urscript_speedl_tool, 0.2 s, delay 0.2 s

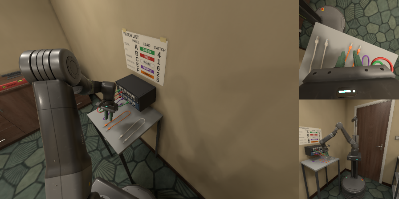R -281 614 486, -16 94 -30, -95 -7 31, 24. Base. Head -67 42. Camera 718, 0 67 74, 100 0 0

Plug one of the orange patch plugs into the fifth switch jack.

speedl(in_tool([-0.048, -0.008, 0.055, -0.22, 0.30, 0.77]), a=5)
rq_move(199)
set_base([0.000, 0.000, 0.00])
set_head([0.00, 0.00])
